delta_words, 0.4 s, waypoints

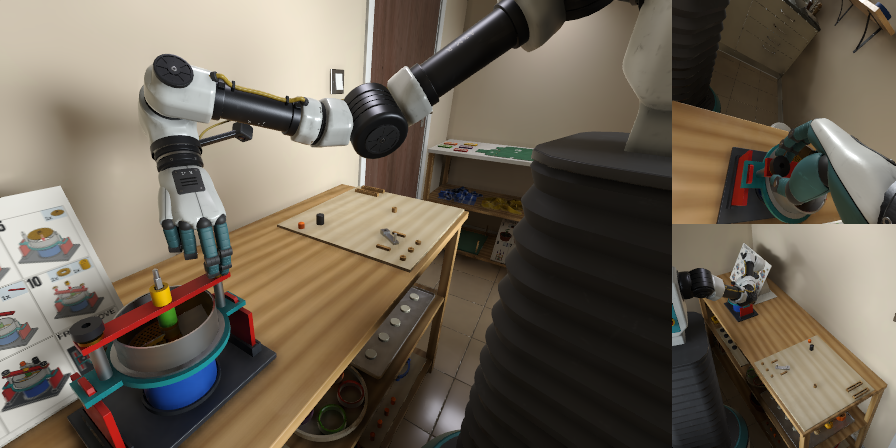R -175 247 404, -1 100 0, 52 1 -85, 22, tips 15 29 124, 24 66 125, 6 65 125, -10 40 63, -21 39 57. Base. Camera 425, 1 41 91, 100 -2 0

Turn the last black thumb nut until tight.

R away 1 cw 33 close 15t502512497i499495498m499494498r500500496l500500497 B500500500
